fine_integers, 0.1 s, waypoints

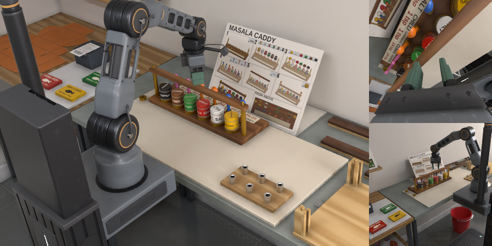R 490 84 195, 1 0 -100, -62 -78 -1, 39. Base. Camera -656 -1101 1096, 56 62 -55, 70 -71 -9
49000,8432,19475,-29618,10374,-191,3924,0,0,0

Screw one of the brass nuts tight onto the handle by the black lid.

48557,14283,19384,-31180,3685,-121,3924,17,-2,1
